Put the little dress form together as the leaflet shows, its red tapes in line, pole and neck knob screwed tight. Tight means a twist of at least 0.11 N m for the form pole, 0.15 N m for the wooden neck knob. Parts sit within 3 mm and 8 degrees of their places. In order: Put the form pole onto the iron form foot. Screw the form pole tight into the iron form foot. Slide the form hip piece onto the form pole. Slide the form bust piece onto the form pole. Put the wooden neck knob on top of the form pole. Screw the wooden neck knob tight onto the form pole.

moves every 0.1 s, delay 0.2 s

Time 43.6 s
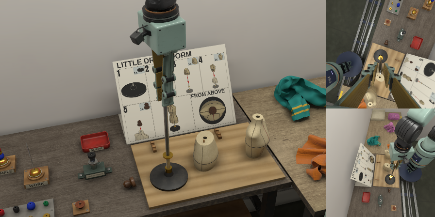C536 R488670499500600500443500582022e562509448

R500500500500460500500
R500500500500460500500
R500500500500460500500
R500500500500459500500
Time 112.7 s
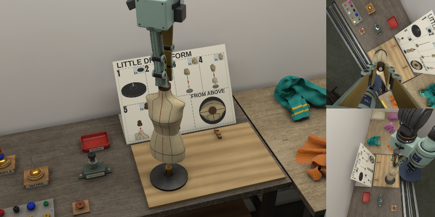C536 R488653499500600500525500597025e570505442

R500500500500460500500
R500500500500460500500
R500500500500460500500
R500500500500461500500
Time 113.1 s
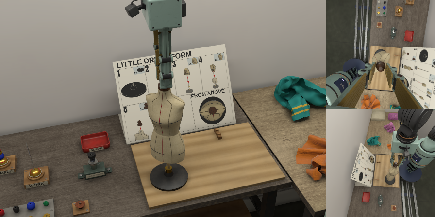C536 R488654499500600500465500594037e570505442

R500500500500461500500
R500500500500460500500
R500500500500460500500
R500500500500461500500
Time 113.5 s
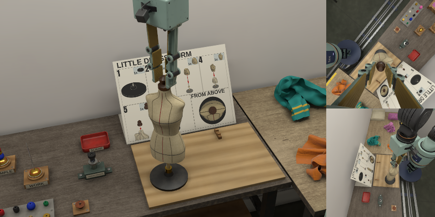C536 R488654499500600500418500557037e570505442

R500500500500461500500
R500500500500460500500
R500500500500460500500
R500500500500460500500
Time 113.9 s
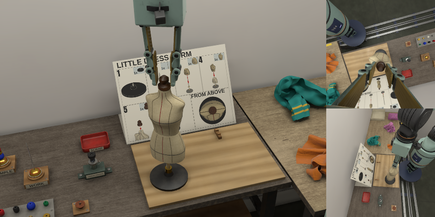C536 R488654499500600500400500499037e570505442

R500500500500461500500
R500500500500461500500
R500500500501460500500
R500500500501461500500
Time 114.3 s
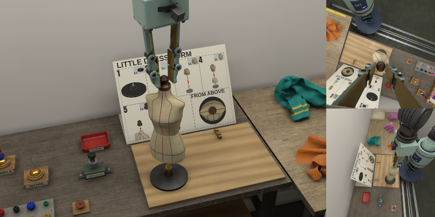C536 R488654499500600500418500442037e570505442

R500500500500461500500
R500500501500460500500
R500500500500460500500
R500500499500461500500
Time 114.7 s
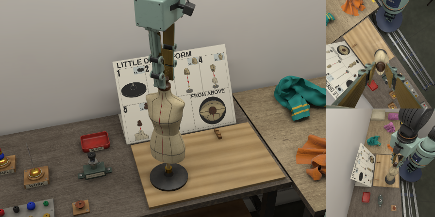C536 R488654499500600500466500406037e570505442

R500500500500461500500
R500500500500460500500
R500500500500461500500
R500500500500461500500
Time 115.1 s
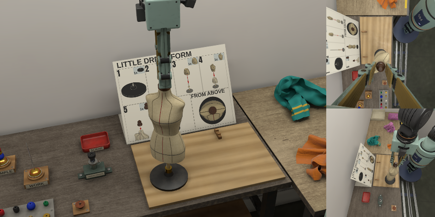C536 R488654499500600500526500403037e571505442

R500500500501460500500
R500500500501473500463
R500500500500504500500
R500500501500530500500
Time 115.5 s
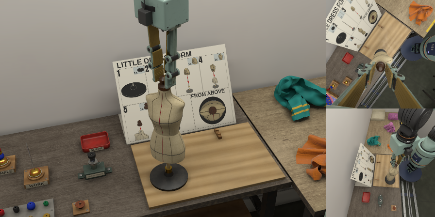C536 R488654498500600500575501434037e571505442

R500500500500540500500
R500500500500541500500
R500500500500540500500
R500500500500540500500
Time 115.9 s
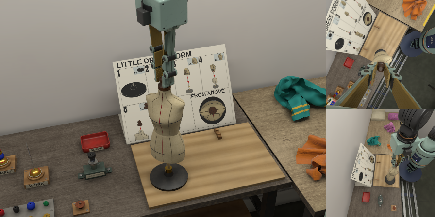C536 R488654499500600501541501409025e570505442

R500500500500540500500
R500500500500539500500
R500500500500539500500
R500500500500540500500
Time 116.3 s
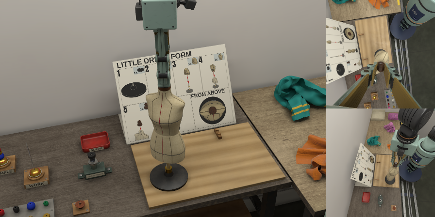C536 R488654499500600500482500402025e570505442

R500500500500540500500
R500500500500539500500
R500500500500539500500
R500500500500540500500
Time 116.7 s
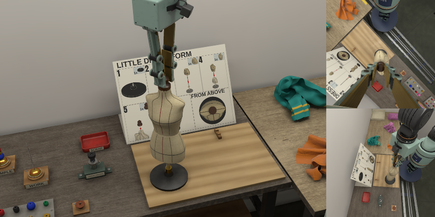C536 R488654499500600500429501430025e570505442

R500500500500540500500
R500500500500539500500
R501500500500539500500
R501500500500540500500
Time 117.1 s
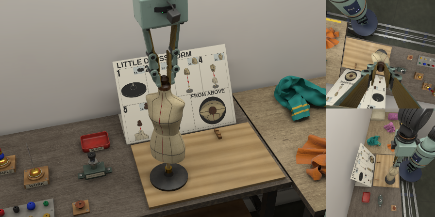C536 R488654499501600500400501490025e570506442

R500500500500540500500
R500500500500540500500
R500500500500540500500
R501500500500539500500
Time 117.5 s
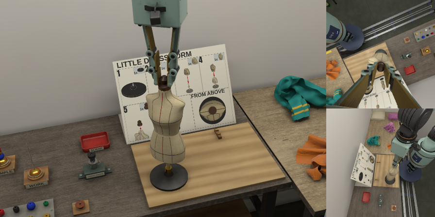C536 R488654499501600500409501542025e570506442

R500500500500539500500
R501500500500540500500
R500500500500540500500
R500500500500540500500
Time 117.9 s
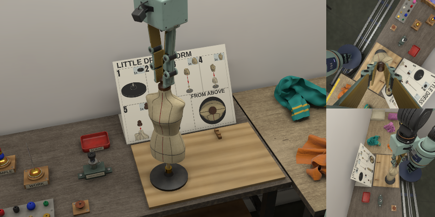C536 R488654498500600500450500586025e570506442

R500500500500539500500
R501500500500539500500
R501500500500540500500
R500500500500529500500
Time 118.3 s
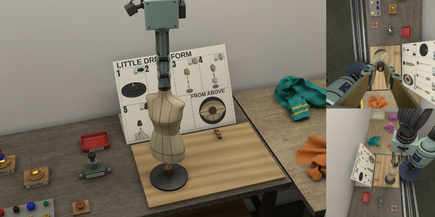C536 R488654499500600499508501600025e570505442

R500500500500512500500
R500500500500503500500
hold
R500500500500500500512
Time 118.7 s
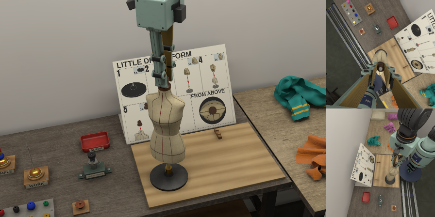C536 R488654499500600500541501591025e570505442

R501500500500489500500
R501500500500473500500
R500500500500463500500
R499500500500460500500
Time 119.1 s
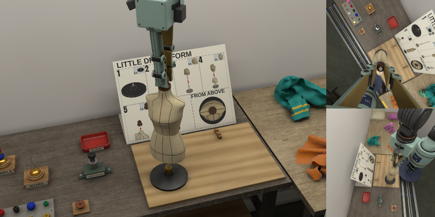C536 R488654499500600499530501595034e570505442

R500500500500460500500
R500500500500460500500
R500500500500461500500
R500500500500461500500
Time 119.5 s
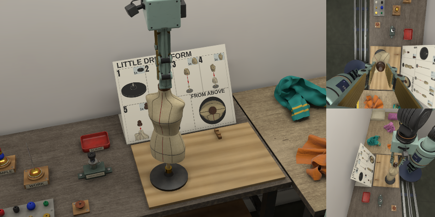C536 R488654499500600499470501595037e570506442

R500500500500460500500
R500500500500460500500
R500500500500461500500
R500500500500461500500
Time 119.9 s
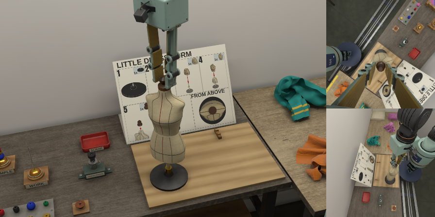C536 R488654499500600499421501561037e570506442

R500500500500460500500
R500500500500461500500
R500500500500461500500
R500500500500460500500
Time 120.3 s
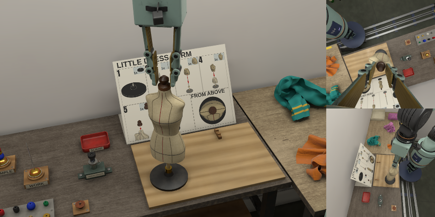C536 R488654499500600500400501505037e570506442

R500500500500460500500
R500500500500461500500
R500500500500461500500
R500500500500460500500
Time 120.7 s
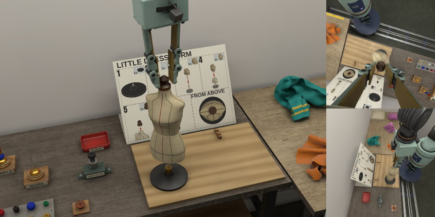C536 R488654499500600500419500441037e570506442

R500500500500460500500
R500500500500461500500
R500500500500461500500
R500500500500461500500
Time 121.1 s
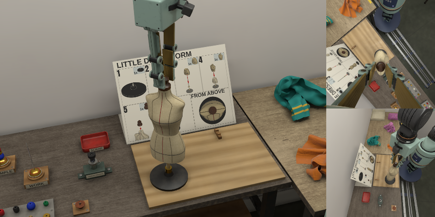C536 R488654499500600500461500408037e570506442

R500500500500461500500
R500500500500460500500
R500500500500460500500
R500500500500460500500
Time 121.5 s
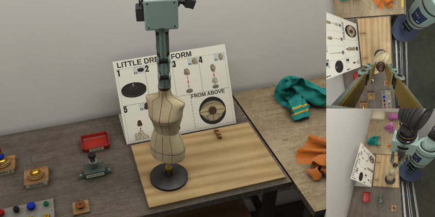C536 R488654499500600500520500402037e570505442

R500500500500460500500
R500500500500464500463
R500500500500492501500
R500500500500523501500
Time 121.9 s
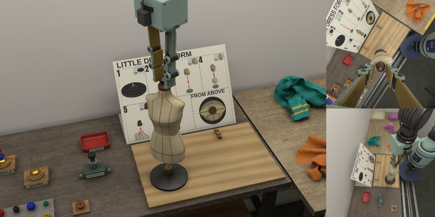C536 R488654499500600500572500431037e570505442

R500500500500537500500
R500500500500540500500
R500500500500540500500
R500500500500540500500
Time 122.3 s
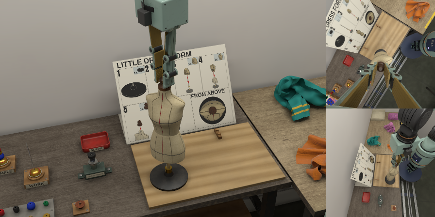C536 R488654499500600500540500409025e570505442

R500500500500540500500
R500500500500540500500
R500500500500540500500
R500500500500540500500
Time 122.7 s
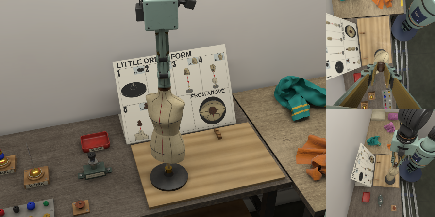C536 R488654499500600500488500401025e570505442

R500500500500539500500
R500500500500539500500
R500500500500539500500
R501500500500540500500
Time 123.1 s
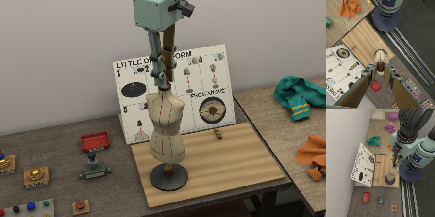C536 R488654499500600500433500425025e570505442

R500500500500540500500
R500500500500539500500
R500500500500539500500
R501500500500540500500
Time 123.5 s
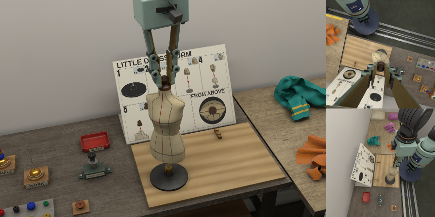C536 R488654499500600500403500477025e570506442

R500500500500540500500
R500500500500540500500
R500500500500540500500
R501500500500539500500
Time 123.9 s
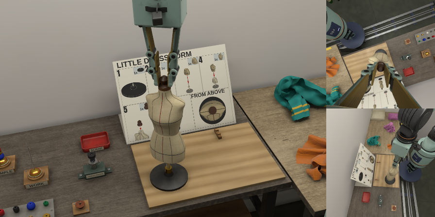C536 R488654498500600500407500537025e570506442

R501500500500539500500
R500500500500540500500
R500500500500540500500
R500500500500540500500
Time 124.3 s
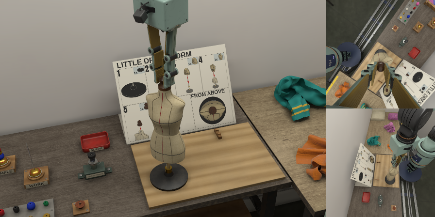C536 R488654499500600500445500583025e570506442

R501500500500539500500
R500500500500539500500
R500500500500540500500
R500500500500535500500
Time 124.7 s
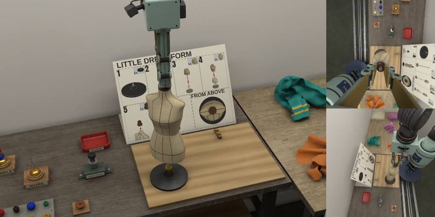C536 R488654499500600500502500600025e570506442

R501500500500519500500
hold
hold
R500501500500483500521
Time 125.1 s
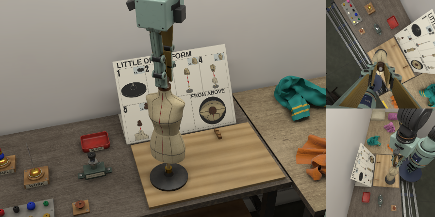C536 R488654499500600500541500591025e570506442

R500501500500466500500
R500501500500460500500
R500501500500460500500
R500501500500461500500
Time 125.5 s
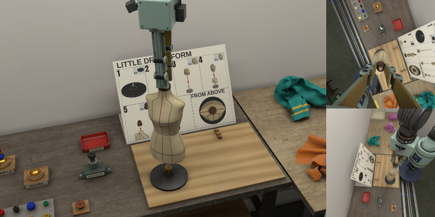C536 R488654499500600499510500600043e570506443

R500501500500461500500
R500501500500460500500
R500501500500460500500
R500501500500461500500
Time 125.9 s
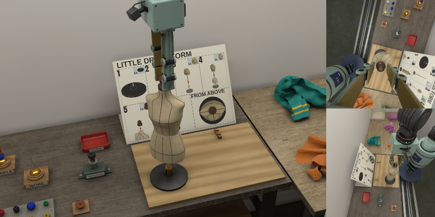C536 R488655499500600500451501587046e570506443

R500500500500461500500
R500500500500460500500
R500501500500460500500
R500501500500461500500
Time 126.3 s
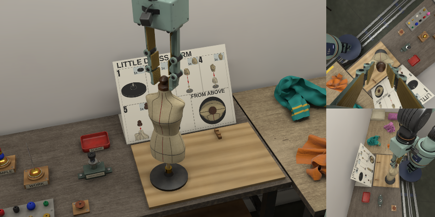C536 R488655499500600500410501543046e569506443

R500501500500461500500
R500501500500460500500
R500501500500460500500
R499501500500461500500
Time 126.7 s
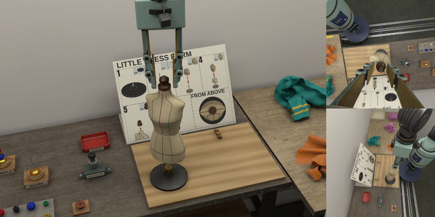C536 R488655498500600500401500484046e569506443

R500500500500461500500
R500500500500460500500
R500501500500461500500
R500501500500461500500
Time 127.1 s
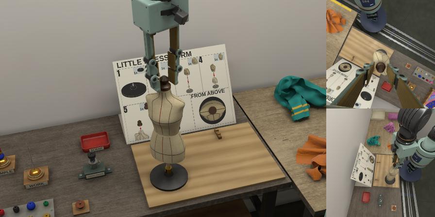C536 R488656499500600500428500430046e569506443

R500501500500460500500
R500501500500460500500
R500501500500461500500
R500501500500461500500
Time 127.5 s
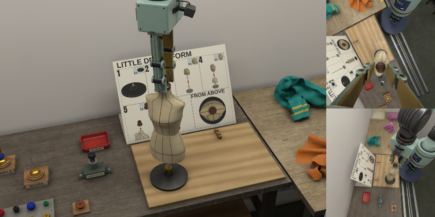C536 R488656498500600500481500402046e569506443

R500500500500460500500
R500501500500461500500
R500501500500461500500
R500501500500460500500
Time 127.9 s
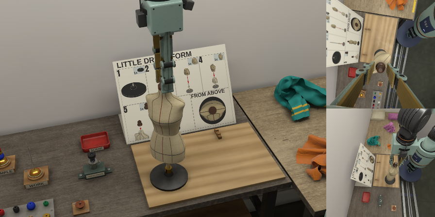C536 R488656499500600500541500409046e569506443

R500501500500473500460
R500500500500505500460
R500500500500530500460
R500500500500539500464
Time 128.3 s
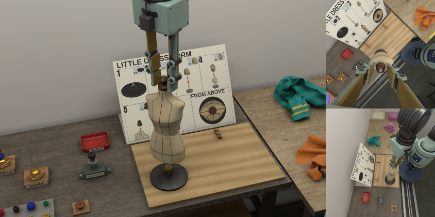C536 R488657499500600500576500435041e569506443

R500500500500540500500
R500500500500540500500
R500500500500540500500
R500500500500540500500
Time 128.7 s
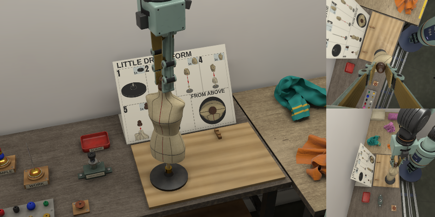C536 R488657499500600500528500404035e569506443

R500500500500540500500
R500500500500540500500
R501500500500539500500
R501500500500539500500
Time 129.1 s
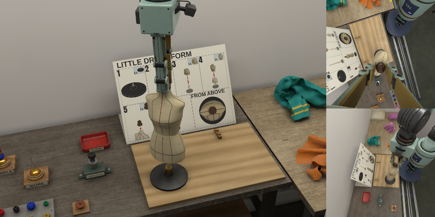C536 R488657499500600500467500406035e569506443

R500500500500540500500
R500500500500540500500
R500500500500539500500
R500500500500539500500
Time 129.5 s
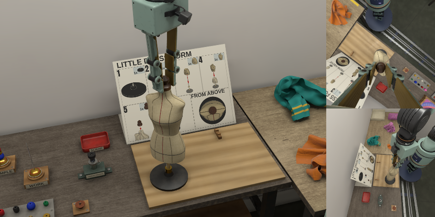C536 R488657499500600500419500442035e569506443

R500500500500540500500
R500500500500540500500
R500500500500539500500
R500500500500539500500
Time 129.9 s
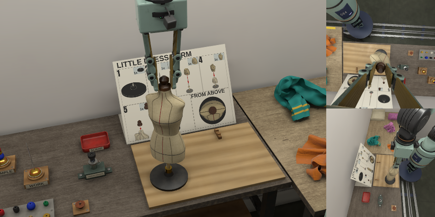C536 R488657499500600500400500498035e569506443

R501500500500540500500
R500500500500540500500
R500500500500540500500
R500500500500540500500
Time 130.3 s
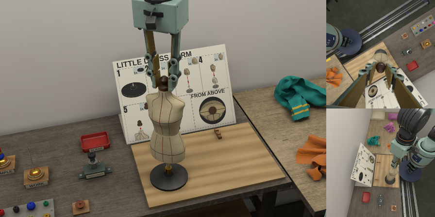C536 R488657499500600500417500556035e569506443

R500499500500540500500
R500499500500541500500
R500500500500541500500
R500500500500540500500
